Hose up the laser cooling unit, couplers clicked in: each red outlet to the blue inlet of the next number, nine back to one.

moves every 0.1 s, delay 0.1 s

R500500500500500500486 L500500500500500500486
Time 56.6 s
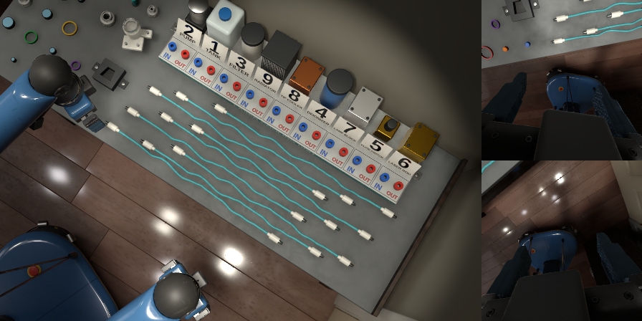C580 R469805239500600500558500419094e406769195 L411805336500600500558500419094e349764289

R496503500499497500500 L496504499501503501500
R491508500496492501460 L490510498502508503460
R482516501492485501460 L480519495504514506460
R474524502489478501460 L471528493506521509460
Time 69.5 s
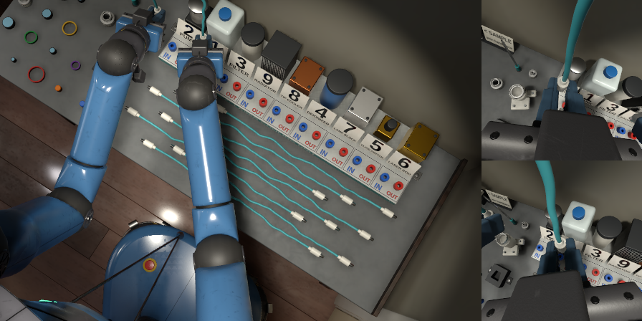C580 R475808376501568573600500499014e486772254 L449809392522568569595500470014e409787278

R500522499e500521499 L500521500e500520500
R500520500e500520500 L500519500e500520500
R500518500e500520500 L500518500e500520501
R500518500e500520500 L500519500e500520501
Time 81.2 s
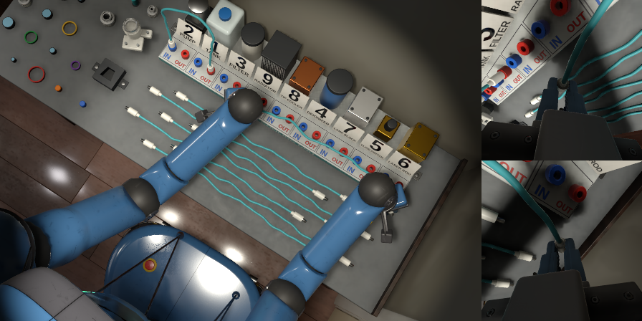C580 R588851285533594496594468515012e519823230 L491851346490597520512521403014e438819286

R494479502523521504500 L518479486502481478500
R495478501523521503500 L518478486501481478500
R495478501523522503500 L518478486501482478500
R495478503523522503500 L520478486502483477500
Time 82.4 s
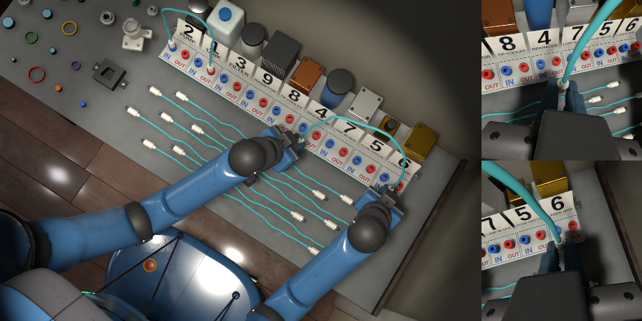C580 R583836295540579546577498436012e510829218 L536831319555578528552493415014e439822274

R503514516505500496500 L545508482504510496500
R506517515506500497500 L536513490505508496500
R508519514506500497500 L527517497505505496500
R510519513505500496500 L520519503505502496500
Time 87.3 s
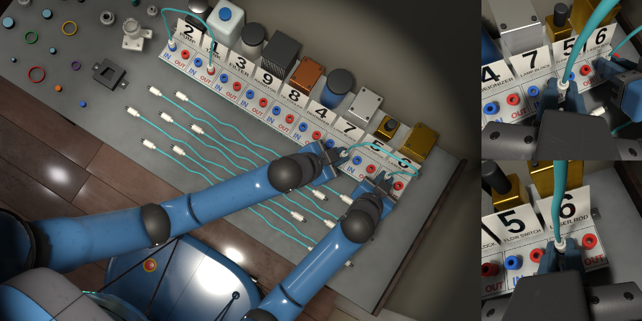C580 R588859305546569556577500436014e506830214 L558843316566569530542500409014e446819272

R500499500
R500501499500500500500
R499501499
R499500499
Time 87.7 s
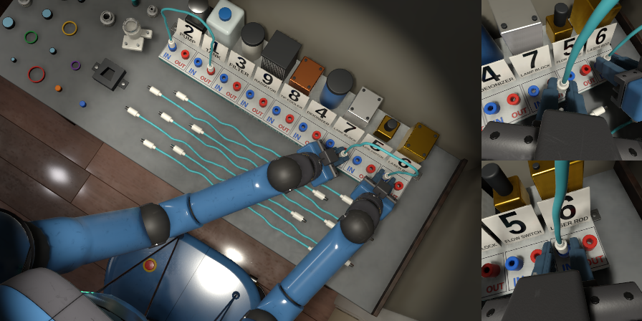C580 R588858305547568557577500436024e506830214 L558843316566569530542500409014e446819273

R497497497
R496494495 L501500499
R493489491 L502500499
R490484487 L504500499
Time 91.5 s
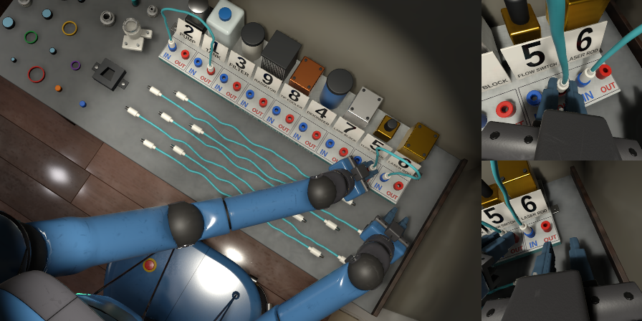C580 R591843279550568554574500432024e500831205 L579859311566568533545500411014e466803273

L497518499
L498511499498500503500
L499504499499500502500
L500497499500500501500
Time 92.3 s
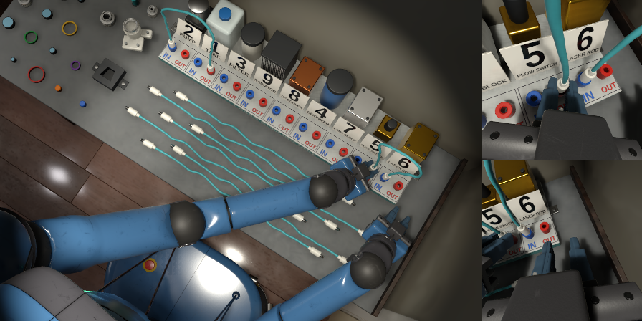C580 R592844280550568554574500432024e500831205 L579859311565569532544500410014e465804272

L500497499500500499510
L500498499500500500509
hold
L499499499
hold
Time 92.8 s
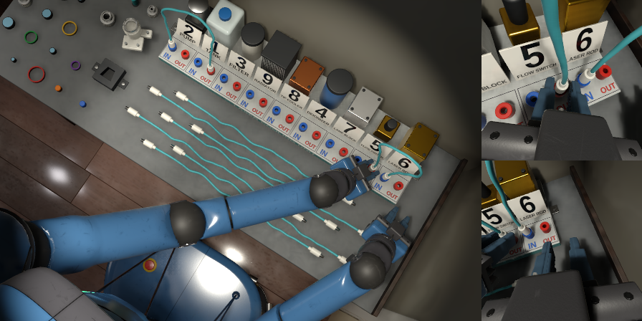C580 R591844280550568554574500432024e500831205 L579858310565569532544500410023e465804272

L498500500
R499499500 L496497499
R498498499 L494494497
R497497497 L491489495
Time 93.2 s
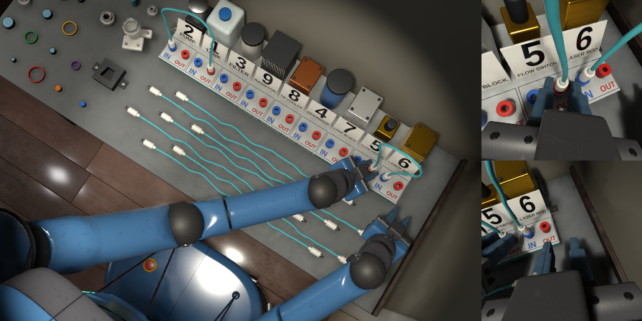C580 R591844280550568554574500432024e500831205 L578858310565569532545500410023e463806272

R497496496 L486485494
R495495496498498500500 L479481494501500501500
R493496498495496499500 L472479496502502504500
R489500502489492498500 L462483507504504511500
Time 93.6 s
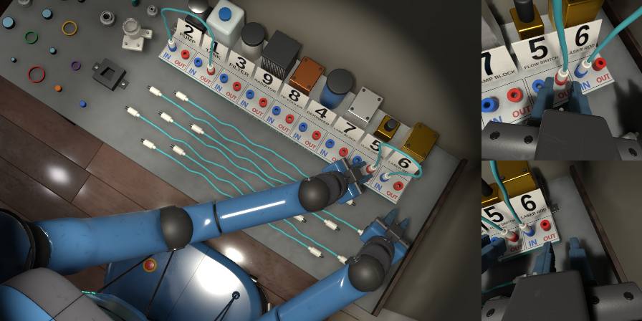C580 R590842278549569554575498434024e500831205 L571850307564569533544502410023e454814269

R486505507482486497500 L455490520506506517500
R486507511477483496500 L452496529507508522500
R486510512475482496500 L451501533507509524500
R485509511475481496500 L451502533506510525500
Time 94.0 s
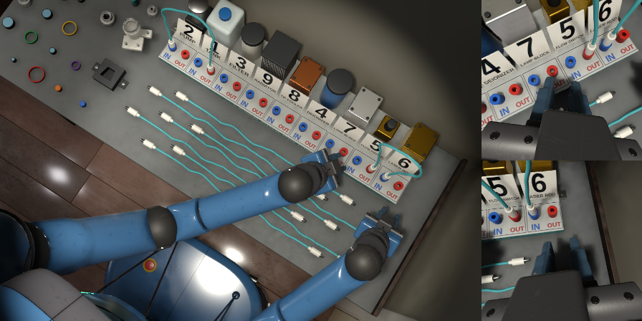C580 R584844281543580542586478454024e504831210 L551846316547581534532520407023e449817273

R485507510475481497500 L450502532506510525500
R485504510475481497500 L449500531505509525500
R484503510475481496500 L448501529504509526500
R484502509475481496500 L447501528503510526500
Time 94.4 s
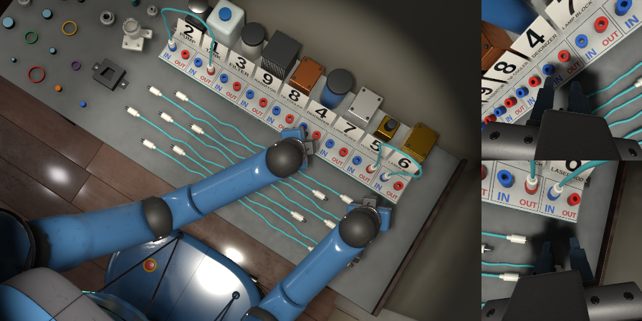C580 R577847286538590521592462493024e509828220 L529847329521591535507535406023e447817278

R485502508475481497500 L446502528502509526500
R484504509475481497500 L446505526501509526500
R483507509475481497500 L446507524500509526500
R483509509475481497500 L445510523499509526500
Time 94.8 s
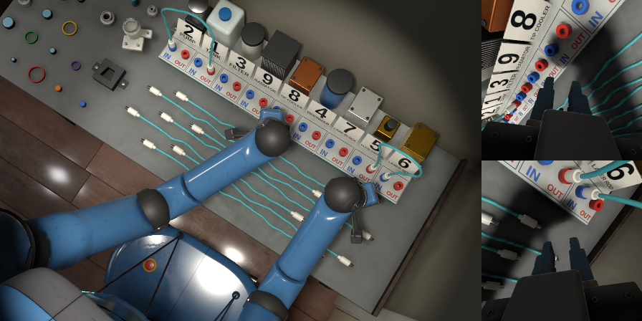C580 R570849290541591497586463534024e509826229 L506849340491593537480534408023e444817282

R483512508475481497500 L444513522498509526500
R483514509475481497500 L444515520497509526500
R483515509475482498500 L446515518496508525500
R484514509477483498500 L449514517496507523500
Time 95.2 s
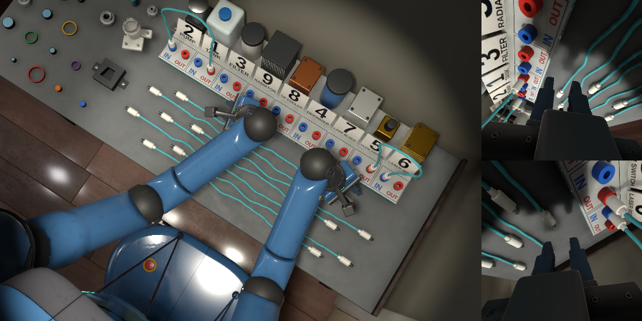C580 R563854294549584476570479569024e506824236 L482854349462585536457519411023e439819284

R486513508480485498500 L455513515496507521500
R490509506486489498500 L468509511498505515500
R494505503491493499500 L481505506499503509500
R498502501 L492502502
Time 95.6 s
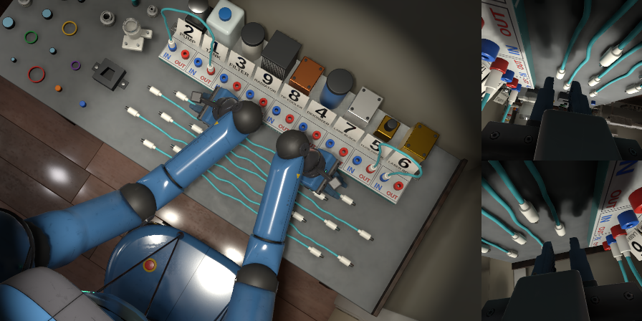C580 R557859297557574465554499584024e504822240 L465859355444574536447502415023e436820284

R500501500499499500500
R500500500 L500499500500500501500
hold
hold
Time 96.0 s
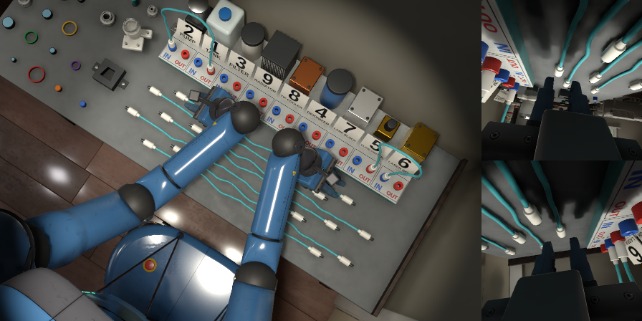C580 R557860297558573464552501585024e504822241 L464860355442573536447500415023e436820284

R507506495500501500500 L493507507500501499500
R515513489500502500500 L487513513
R517515488 L484515514500501500500
R516513489 L484513512
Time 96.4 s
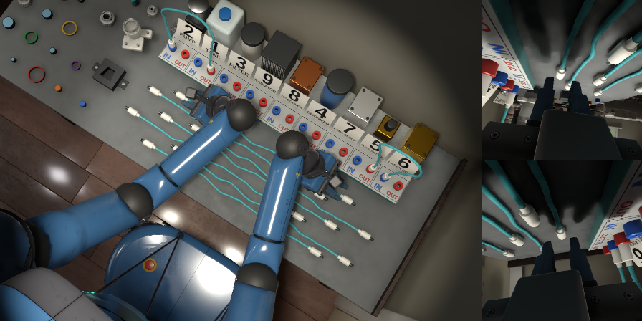C580 R561863294557573463554501584024e505823239 L460863359443573537446500416023e433821285

R512512492 L488512507
R507510495 L493510504
R503508498 L497508501
R500507500500500500476 L499507500500500500477
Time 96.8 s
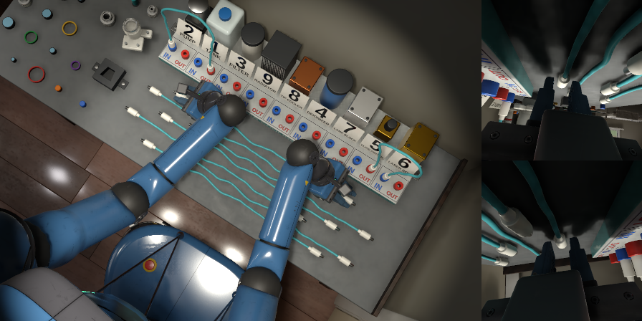C580 R566868291557573463554501584024e506823237 L456868362443573537445500416023e431822285

L500504500
R500501500
hold
hold
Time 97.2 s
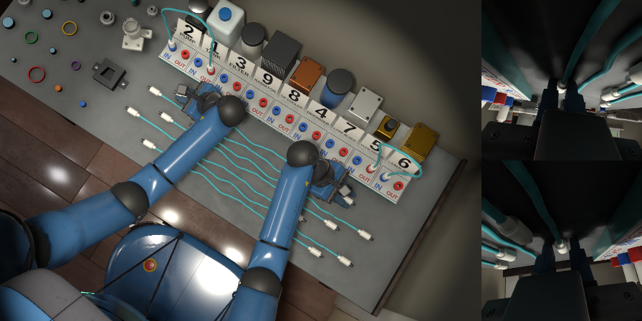C580 R566869291557573463554500584018e506823237 L456870362443573537445500416013e432822285

hold
hold
hold
R499497500504504502500 L500498499501496496500
R498493500509508503500 L501493499503491491500
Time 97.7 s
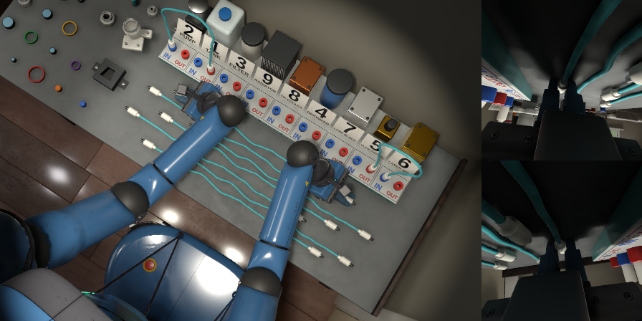C580 R566869291557574463554500584014e506823237 L456870362443573537446500416012e431822285

R497486501515513505500 L502485499505484485500
R495481502520518507500 L503480498506479479500
R491478506522520508500 L502477499506477477500
R486478510522520508500 L499477500506477477500
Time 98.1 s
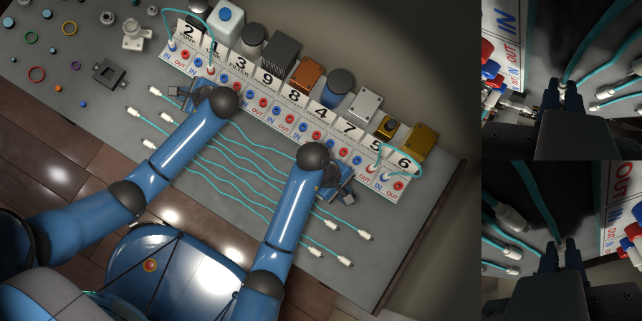C580 R564863292543586472572486568014e508824235 L457863362455584530472518406012e428822286

R480478515522519508500 L497478502507477477500
R476478517522519508500 L496479503507477477500
R472478519522520508500 L496478504507477476500
R470478521523520508500 L495477505506477476500
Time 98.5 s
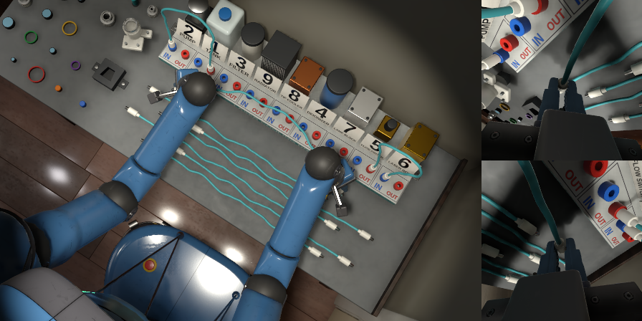C580 R555853299527596493590478537014e508824234 L456853363477593527515531406012e423824286

R469477523523520509500 L493477506506476477500
R469477524522520509500 L493477507507476477500
R468477524522520508500 L493477507507477477500
R467477526523519508500 L493477507507477477500
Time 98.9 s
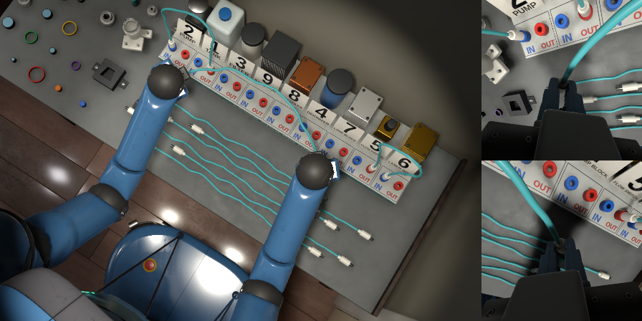C580 R541843309516597520599483501014e505826232 L453843365500594533557527422012e417826285

R463478530523517508500 L494478508507478477500
R458480535522515508500 L494480510507479477500
R454486540519509507500 L496486511506484481500
R453493543515502505500 L499493512506489486500
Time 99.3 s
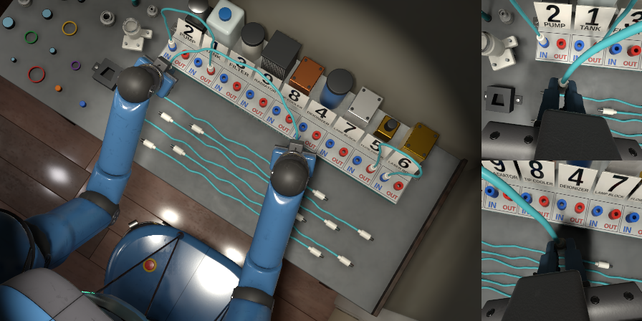C580 R524834323514587547596499474014e500827230 L450834369519587546585509448012e412828281

R453500545511495503500 L502500512505495491500
R454506546507491501500 L504506511504499495500
R454509545505489500500 L505509511504501497500
R455510545505488500500 L505510511504502498500
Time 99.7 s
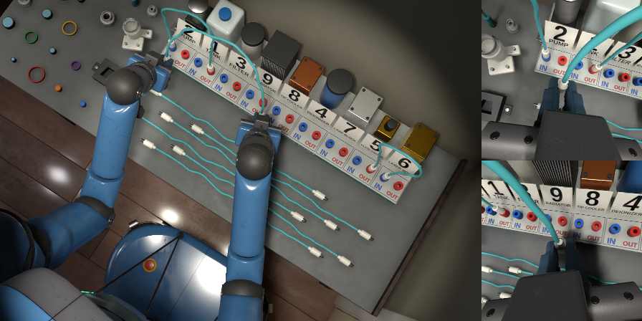C580 R503835343506580560598506481014e495824237 L451835374526581553589501454012e410828279

R460512542506489499500 L506511511504502497500
R467514538506491498500 L507513512504501497500
R477516532505494497500 L507515513505501497500
R487518526505496497500 L507517514505501497500
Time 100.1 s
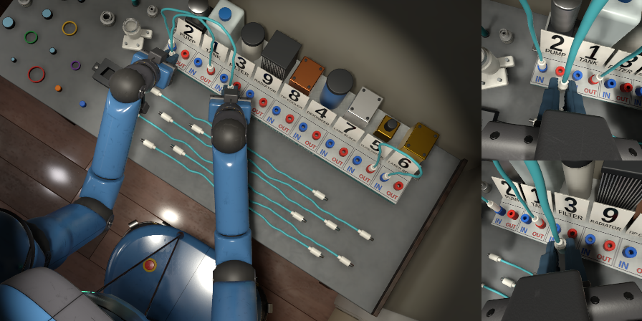C580 R487840360498575566600506496014e491820246 L454840380531576557588501452012e410829278

R494520522506497496500 L508520514505500497500
R500520518505499496500 L508519514506500497500
R502516512504500497500 L506514510505500497500
R502510507 L504508506
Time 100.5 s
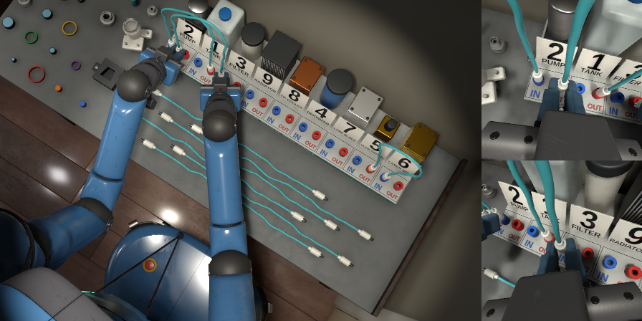C580 R484849369500570572600502499014e490819248 L457849386535570562587500451012e409829277

R501504503501499499500 L502503503
hold
hold
L500500499
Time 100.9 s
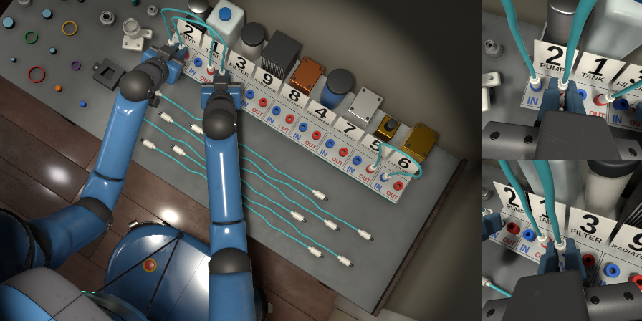C580 R484850371500568573600500500014e490818248 L458850387535569563587500451012e409829278

R500500500
hold
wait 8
R501506501 L501505502
R502512502 L502511504
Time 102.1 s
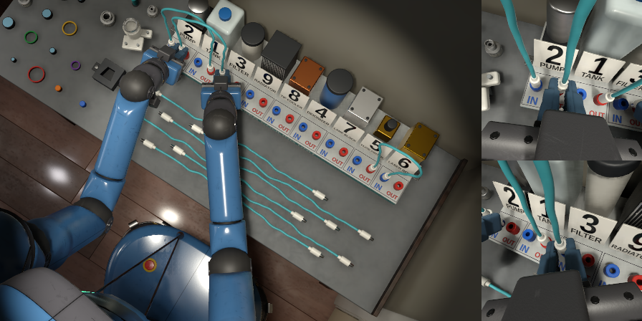C580 R484851371500568573600500500014e490818248 L458851387535569563587500451012e410829278

R502512502 L501512503
R501510501 L500510501
R500510500 L500510499
R500512499499501500500 L500511499
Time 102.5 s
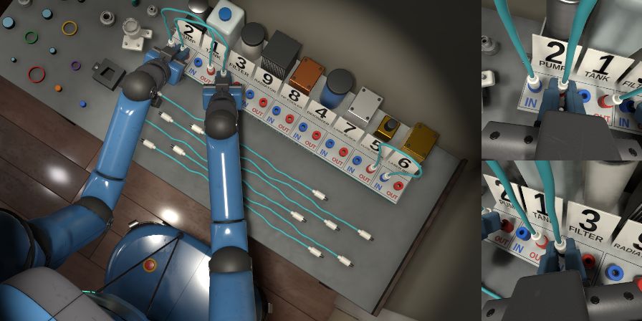C580 R485856372500568573600500500014e490818249 L459856388535569563587500451012e409829278

R500514499 L499514499499500501500
R500521499497500499500 L499520499
R500526499495499500500 L499525500496500502500
R500530499 L499529500
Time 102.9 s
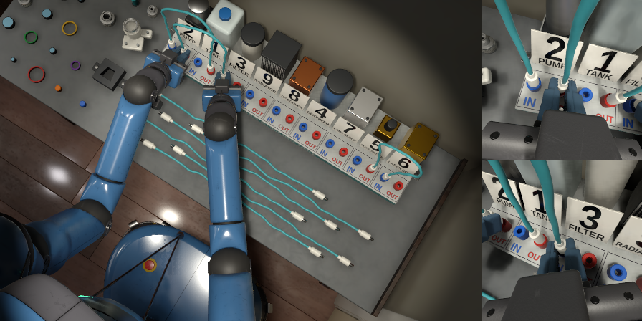C580 R485858371501567575600500499014e490817249 L459858388536567565587501451012e409829277

R500532499493500500500 L500531500493500503500
hold
R500523499493500500500 L500521500494500502500
R500513499495500501500 L499512500495500502500
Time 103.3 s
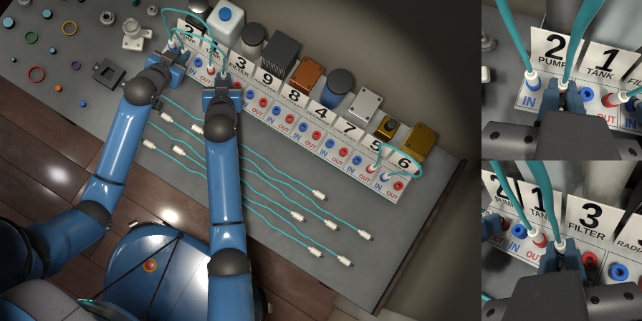C580 R485859371501566575600499499014e490818249 L459859388536567565588501452013e409829277

R500505499496500501500 L500504500496501501500
R500499499498499500500 L500497500498501501500
R500497500 L499496500500500500500
hold
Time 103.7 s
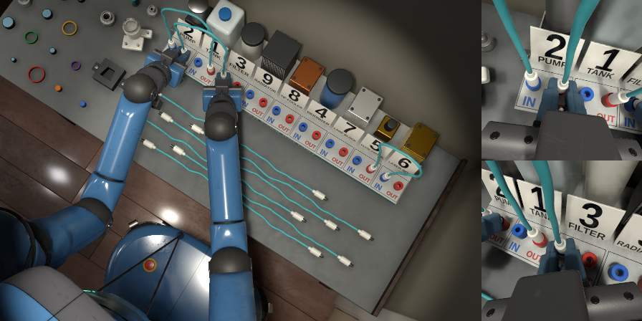C580 R485859372500568573600500499014e490819248 L459859388536569563587500451013e409829277

hold
R500498499500500500510 L500497500500500500510
R500499499 L499498500
R500500499 L499499500
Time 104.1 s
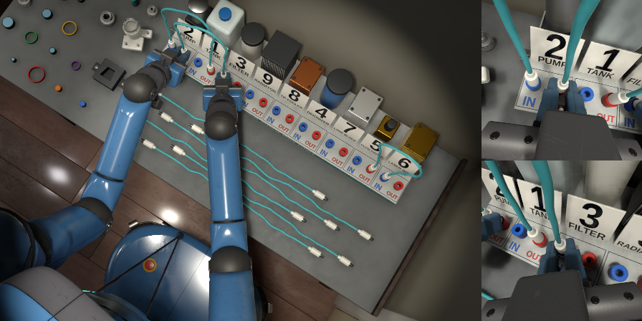C580 R485859372500568573600500500014e490818249 L459859388536569563587500451013e409829277

hold
R500500498 L499499499
R500500498 L499499498
R500498497 L499498497
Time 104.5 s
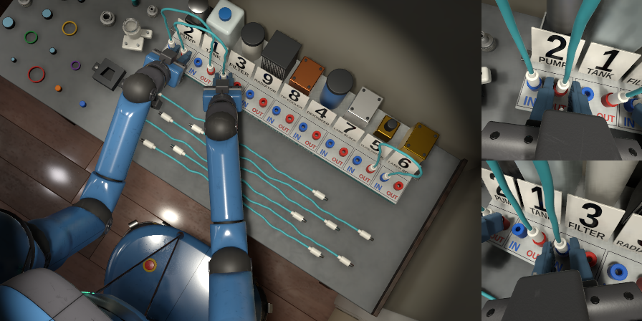C580 R485859371500568573600500500024e490818248 L458858388536569563587500451023e409829277

R500495494 L498495495
R500491489 L495491491
R499486486 L493486487
R499482483 L491482484
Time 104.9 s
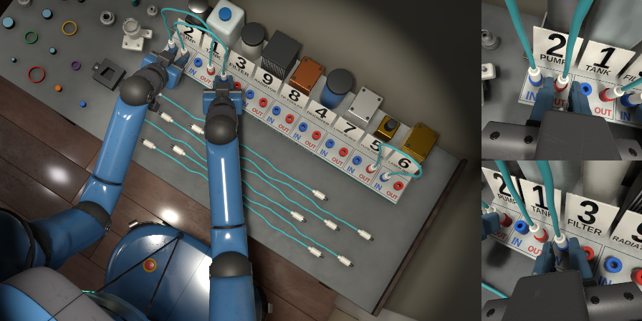C580 R485855367500568573600500500024e490820245 L457854384536569563587500451023e408830274

R500481481 L491481484
R500485485 L493485487
R500491491 L496491492
R500497496 L498496496
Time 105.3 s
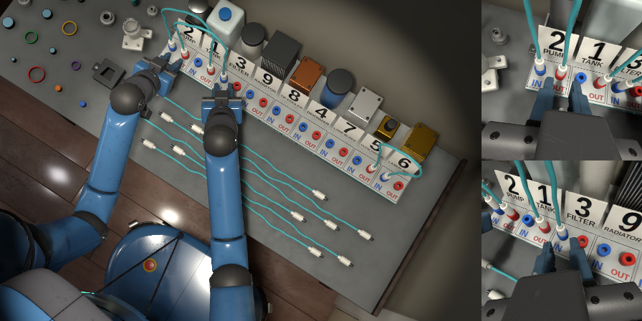C580 R485848361500568573600500500024e491823239 L453848379536569563587500451023e406831270

hold
hold
R500499500
L500499500501500500500
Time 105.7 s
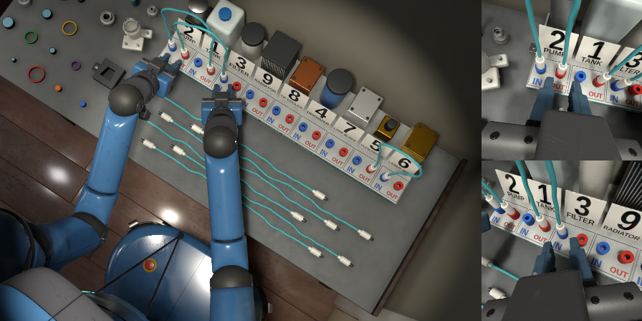C580 R485848360500568573600500500024e491823239 L453848378536569563587500451023e406831270

R500495500e500497499 L500495500e500496500
R500488500e500489499 L500489500e500489500
R499480500e500482500 L500481500e500482501
R499475500e500479500 L500475500e501479502
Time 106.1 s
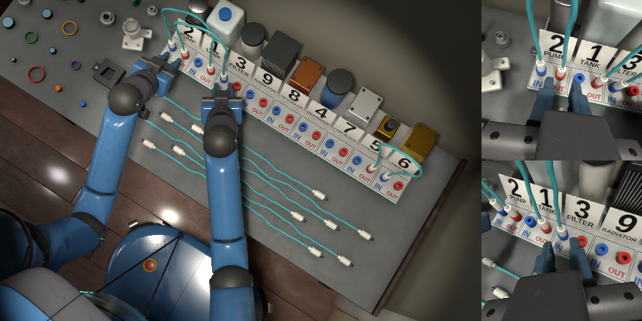C580 R485843360500568573600500500024e491819239 L453843379536568564587500451023e406826269

R500475500e500479500 L500474500e501479502
R500479500e500480499 L500478500e500480501
R500481500e500481499 L500480500e500480500
R500481500e500481499 L500481500e500480500
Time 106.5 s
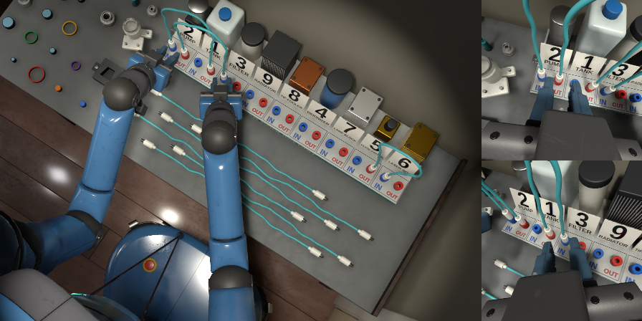C580 R485833360500568573600500500024e491810240 L453832379536568564587500451023e406817270

R500480500e500480499 L500481500e500480500
R500482499e500480498 L500482499e500480499
R500487499e500482498 L500487499e499481498
hold
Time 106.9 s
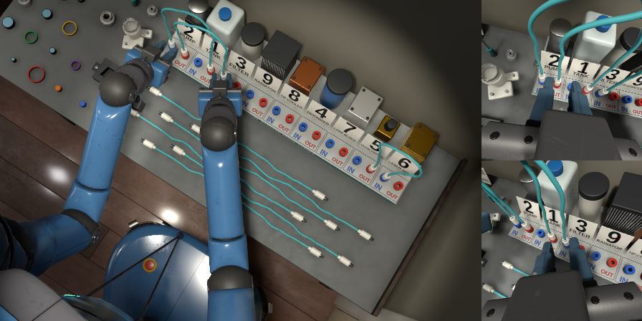C580 R485826360500568573600500500024e491801239 L453825379536568564587500451023e406809269

hold
hold
hold
hold
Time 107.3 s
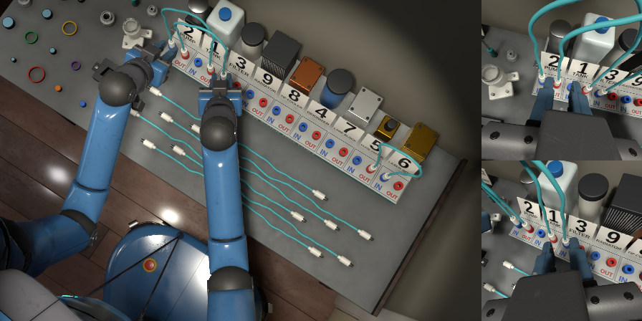C580 R485826360500568573600500500024e491801239 L453825379536568564587500451023e406808269

R505503494497498498500 L500503497499503505500
R510507487492495495500 L499507495497507510500
R518513479486492492500 L499513492496512517500
R525518472481490489500 L498518490495517523500
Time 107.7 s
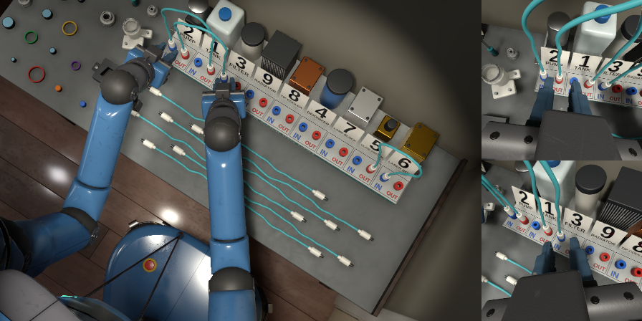C580 R489829355501576565600493507024e492801239 L453828376531575558581511442023e407808271

R527520468478488488500 L498520488493519525500
R528520467477488488500 L497519488493519525500
R528519467477488488500 L496519488493519526500
R528519466478488488500 L496518488494519526500
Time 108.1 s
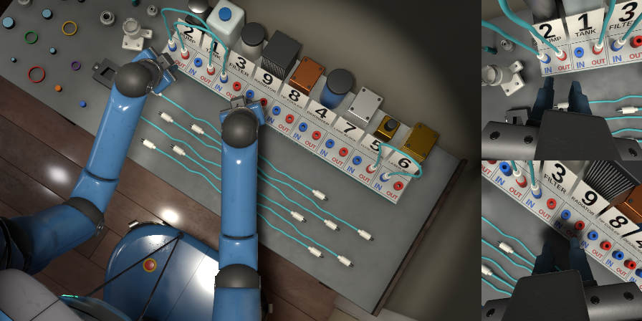C580 R501838341507593537594482529024e495800241 L452837371514589543552530420023e411807277

R529518466478488487500 L496518488494519526500
R530518466477488487500 L496518489493519526500
R530517467477488488500 L496517489493519526500
R530518467478488488500 L496517490494519525500
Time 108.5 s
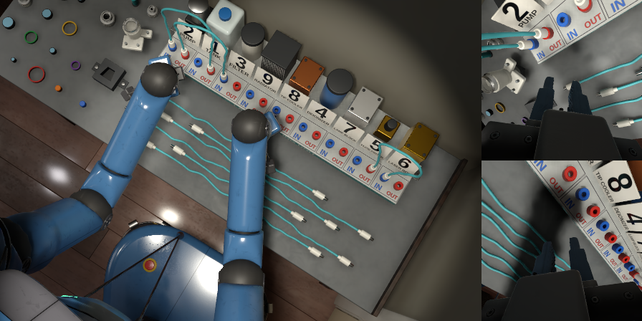C580 R514846326520598507582479553024e497799243 L450845366488594533513534407023e416805280

R529517467478488487500 L495517490494519525500
R529516467478488487500 L495517490494519526500
R529516468478488488500 L496517490494519526500
R530516469478488488500 L496516491494519525500
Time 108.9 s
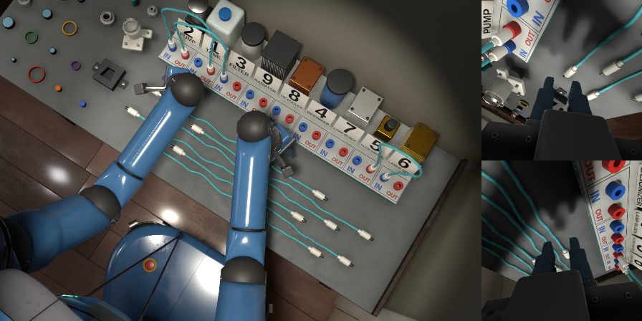C580 R527853312539590481567486573024e497799243 L448853362462587532473523406023e421804281

R528514471479488488500 L497515492494518523500
R524513474482490490500 L497513493495515521500
R517509482487493493500 L498509495496511515500
R511505489492496495500 L499505497498507509500
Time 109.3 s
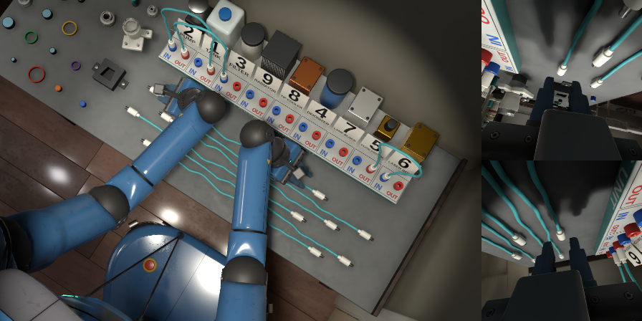C580 R538859301555576466554499584024e498799243 L447859359444575536449503414023e425803281

R505501495497498497500 L500502498499503504500
hold
hold
hold
R508507496500501500500 L492507507
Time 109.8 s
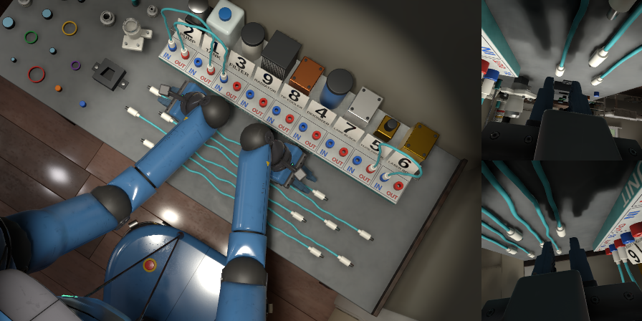C580 R539859300558573465553499585024e498799243 L447859359443573537446500416023e425803281

R515514492500502500500 L485513514500501500500
R518515489 L482515514
R516513490 L484514511
R512511492 L488512507
